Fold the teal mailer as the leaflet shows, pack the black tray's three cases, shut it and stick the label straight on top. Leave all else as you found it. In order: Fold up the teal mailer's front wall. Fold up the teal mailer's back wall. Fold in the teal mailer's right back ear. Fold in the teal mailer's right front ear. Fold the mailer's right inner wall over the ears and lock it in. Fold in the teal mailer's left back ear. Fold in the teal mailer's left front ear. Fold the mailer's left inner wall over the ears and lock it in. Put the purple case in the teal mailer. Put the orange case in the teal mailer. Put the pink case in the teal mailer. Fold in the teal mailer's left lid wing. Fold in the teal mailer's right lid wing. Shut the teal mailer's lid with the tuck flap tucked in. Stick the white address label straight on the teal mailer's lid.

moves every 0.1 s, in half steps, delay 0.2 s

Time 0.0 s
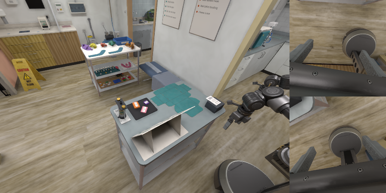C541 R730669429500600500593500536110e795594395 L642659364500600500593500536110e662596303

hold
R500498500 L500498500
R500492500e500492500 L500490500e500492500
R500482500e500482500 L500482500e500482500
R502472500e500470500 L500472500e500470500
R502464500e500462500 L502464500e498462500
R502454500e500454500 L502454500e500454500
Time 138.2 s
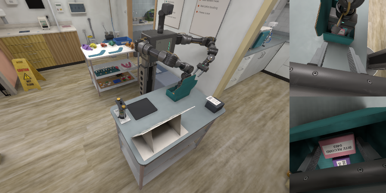C541 R606710506499600500556500417084e556609490 L640665526438567459445500583048e694606616

hold
hold
R500464500 L505504484492500512503
R500428500 L513508466485500525500
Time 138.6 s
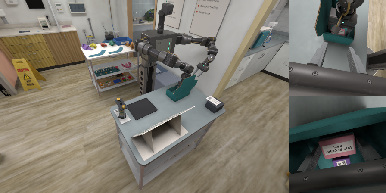C541 R606710506500600500555500417084e556609490 L640665526438567459445500583048e694606616

R500404500 L520512453479500533500
R496408500 L522512449477500535500
R484420495 L524512449477498535500
R466432491500500500494 L524512447475498535500
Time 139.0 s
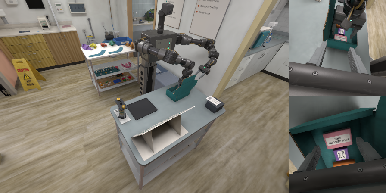C541 R606697506500600500555500417084e554602489 L642666519429553454445500584051e694612616

R447442482502500498500 L524512449475498535500
R437446478506500494500 L522510451477500535500
R427448468512500486494 L519508461483500529500
R421448465515500477500 L511506474489498518500
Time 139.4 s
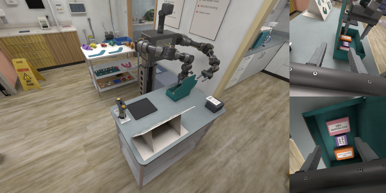C541 R598683503502600501555500417078e544591482 L648669508419524447445500583051e690627609

R419452463519500471494 L504502488492498508500
R423456464523500467500e322502440
R431458468525500465494
R439460470525500463500 L500500500
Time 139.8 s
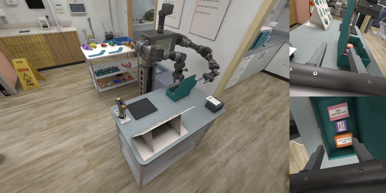C541 R583673496519597512555500417066e514589468 L649669505417514445445500583051e688633607

R447462474525500463494
R455462473525500465500
R469456471525500465494
R487452464523500465500
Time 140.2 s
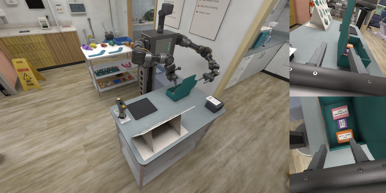C541 R572666491541587527555500417054e483594465 L649669505418514445445500583051e688633607

R516450439521500467494
R539452417521500469500
R553458404519500473500e520510495
R553466408515500477500
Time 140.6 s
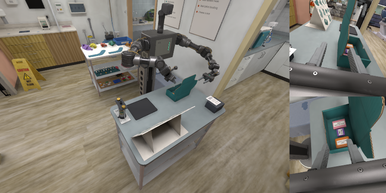C541 R572658483557573537555500417042e471598466 L649669505418514445445500583051e688633607

R536478439508500486500
hold
R502498498500500498497
hold
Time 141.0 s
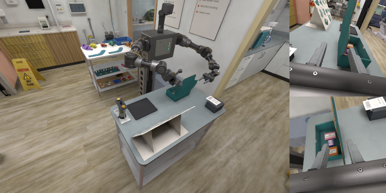C541 R581652468565562544556500417042e476600465 L649670505418514445444500583051e688633607

hold
hold
hold
hold
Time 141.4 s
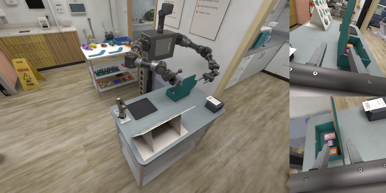C541 R581652468565562544556500417039e476600465 L649669505418514445445500583051e688633607

hold
R518516511500502500485 L502498494
R539534523 L506498486
R553548530 L505500480
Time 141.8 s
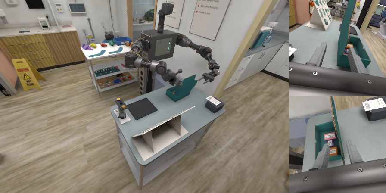C541 R581653468566562543555500417039e476601465 L649669505418514445445500583051e688633606

R555548530 L505502478
R543540525 L499500480
R531528519500500500476 L495498482
R514512512 L489498484
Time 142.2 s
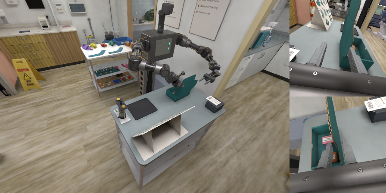C541 R591662474566562543555500417024e485607464 L650669501418514445445500583051e687633602

R504506506 L486500486
L479500485
R498504502 L471500483
R498504504 L469500483
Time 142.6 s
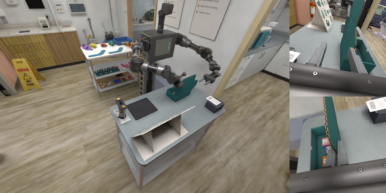C541 R593663475566562543555500417003e486608464 L647669498418514445445500583051e686633600

L470500489
R498504504 L468500507
L465500527
L459500539e513500540
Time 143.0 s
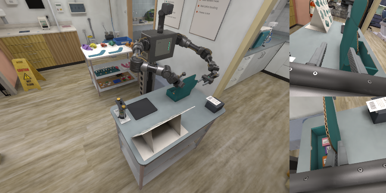C541 R593663476566562543555499417003e486608464 L641669496418514445445500583051e685635599

L453498538
L445498526
L440500512
L442500492
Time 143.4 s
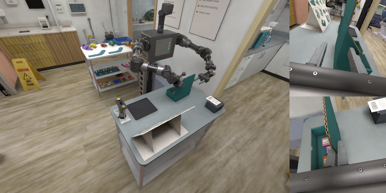C541 R592663476565562545557500418003e486608464 L635669502418514445444500583050e687635604

L445500476
L453500464
L459500457502500500491
L465500461
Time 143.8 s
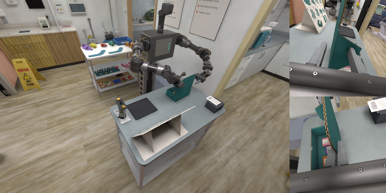C541 R592663476565562544556500417003e486608464 L623669499418514445445500583050e685638601

L469500467
L479500479
hold
hold
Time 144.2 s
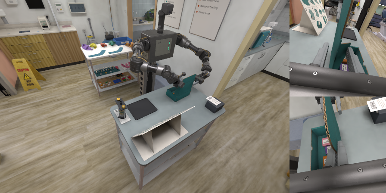C541 R592663476566562543555500417003e486608464 L618669494418514445445500583042e682639596

R500504500500500500532 L500500500500500500460
L500500500500500500460
L500500500500500500460
L502500498500500500470
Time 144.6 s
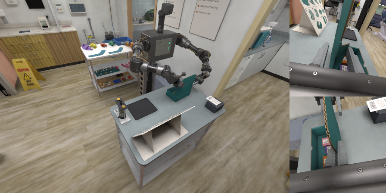C541 R593663476566562543555500416012e486608464 L617669493417514445445500583030e682639595

L500500500
hold
R494500498
R469510481
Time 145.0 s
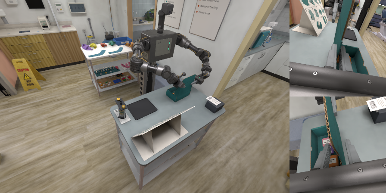C541 R593663476566562543555500417035e486608464 L617669493417514446445500583007e682639595

R441520462e456498503
R422528451e446496504 L500500500
R422524454
R439516476
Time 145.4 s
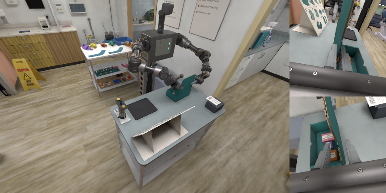C541 R586666471566562543555500417035e482608464 L617669493417514445445500583007e682639595

R456508497
R463502525
R463500543
R472500557
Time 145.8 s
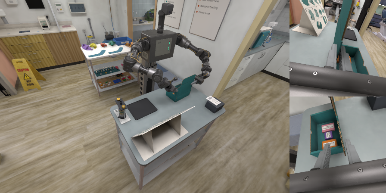C541 R575669467566562543555500417035e473608465 L617669493417514446445500583007e682639595

R488500560
R512500558 L506500496500492500500
R528500553
R527500545 L506500496498492500500
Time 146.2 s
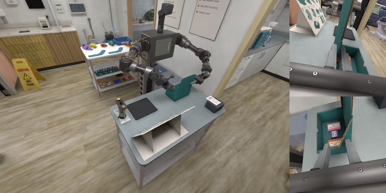C541 R571669478566562543555499416035e465610467 L616669494416514448448500585007e682639594

R517502535 L500500500494494498500
R501506528 L492502510486498490500
R491514524 L485504519475500485500
R485518525 L481506525469500481500
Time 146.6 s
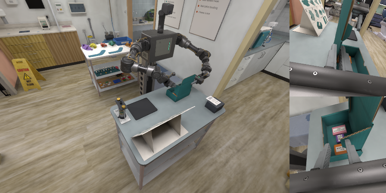C541 R574669485566562543555500416035e467611467 L617669493418514445444502583007e682639595

R485522523 L479506529467500479500
R487524522 L481510529465500477500e507502522
R487526522 L481512527463502477500e507500520
R487528522 L483514525463502477500
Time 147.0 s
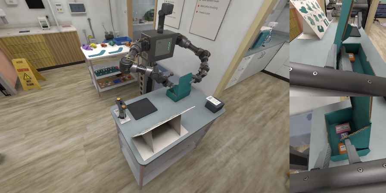C541 R571673490566562543555500416035e465614468 L613670499420514441447529580007e684640601

R487528520e490512504 L483516525463502477500
R489532518e496508502 L483518525465500477500
R491530516e498512502 L483518523465500479500
R492530514 L487518520469500481500
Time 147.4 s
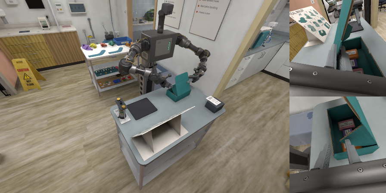C541 R569678493566562543555500417035e463616468 L611673503422513439453551572007e684640603

R494524512 L489516516473502485500
R496516506 L492510508484502491500
hold
hold
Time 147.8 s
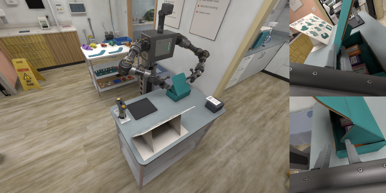C541 R568683496566562543555500417035e462618469 L608676507423511437460569560007e684642606

L500500500498500502500
hold
hold
hold
R477470485494500512466
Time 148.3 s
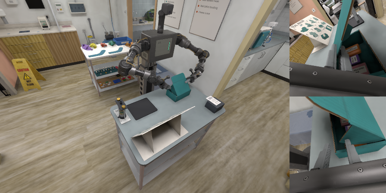C541 R567683496566562543555500417035e462619469 L608676507423511437461570560007e684643606

R459438471487498522500
R459408467483498527500 L498502500
R477402479485498523500 L498502502496500500500
R502398490489500516500e520418493
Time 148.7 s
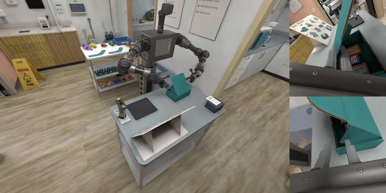C541 R564678493562567541555500417026e461613469 L608676507423511437461570560007e684643606

R522404501492500512500
R542430515494500510500
R561464530494500510500
R580494545494500510500
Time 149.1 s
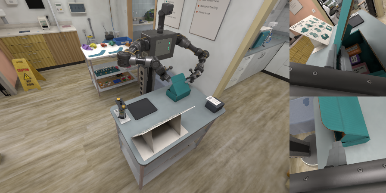C541 R564658491552578535555500417000e466596467 L608676507423511437462571559007e684643606

R586506553494500508500
R560520550
R521530539e538508497
R489544532
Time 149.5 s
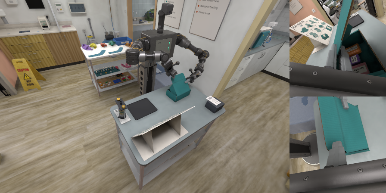C541 R576656498548582532556500417000e482593465 L608676507423511437462571559007e684643606

R477554529498500498500
R481562525492500494500 L500502500496498500500
R490564514486498490500 L500502500494498500500
R498562502480498487500 L500502502494498498500
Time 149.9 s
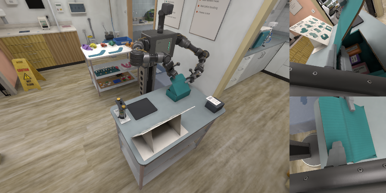C541 R577664506548582531555499417000e486599464 L607677507423511438463572558007e684643606

R504562492475500485500 L498502502492498498500
R511562480475500485500 L496504504490498496500
R515560473478500487500 L494508506488498494500
R513552476484500491500 L494510508486500494500
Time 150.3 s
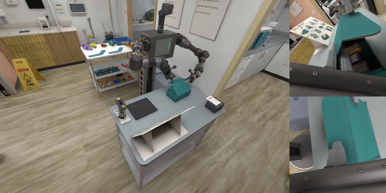C541 R577675506556580520555482418000e484608464 L607678508423511437466577554007e684644607

R508542486 L492512510484500495500
R502532494 L490512510480504493500
R498524500 L490514512480504491500
R494522504e500510502 L490516512480506491500
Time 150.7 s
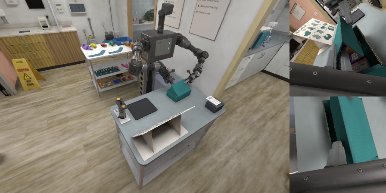C541 R579683503561578513554472420000e483616465 L607680509426509434470584545007e683646608

R494520506 L490518510480504489500
R494518508502500502500 L492518510482504491500
R494512508504500504500 L494514508484504491500
R490500514504502506500 L494512506
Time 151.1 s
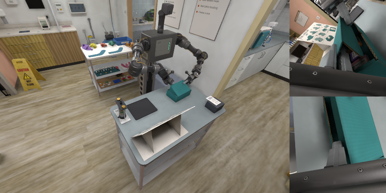C541 R578688504560579513554472420000e483618465 L606683510426507433478591534007e682649609

R487488518502502506500 L496508504
R489474518500502508500
R490464512500500508500
R492450500496502508500 L502502502498500500500
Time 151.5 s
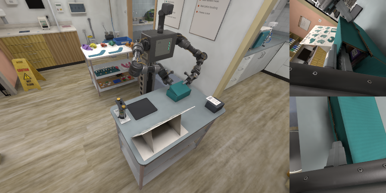C541 R576687508558580515554476419000e485616465 L605685511425506434481594530007e681649609

R494442490492502506540
R497450478490502504540
R499468468490502504540
R503486458490502502540 L500500500
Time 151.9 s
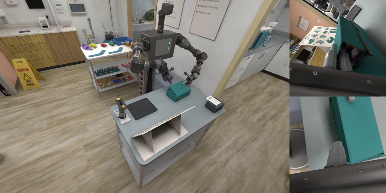C541 R575678507554583511554476419002e488605464 L605685511425506434481594529007e681649609

R507492456490502500540
R505498468494500500540
R502498486496500500528
hold
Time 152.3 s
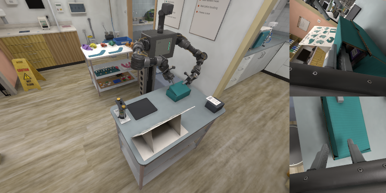C541 R575675501553585506553472420052e488602464 L605685511425506434482594529007e681649609

hold
hold
hold
hold
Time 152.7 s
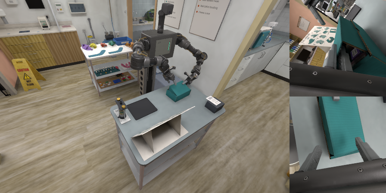C541 R575675499553585505553471421080e487602464 L605685511425506434482594529007e681649609

L502500500
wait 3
R518530503e522516499
R536556505
R542570505
R534558501
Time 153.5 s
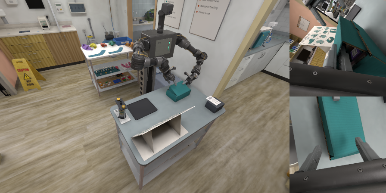C541 R578680500553585505553471421080e491605464 L605685511425506434482594530007e681649609

R522542499
R514528500 L500500500498500502511
R508514500
hold
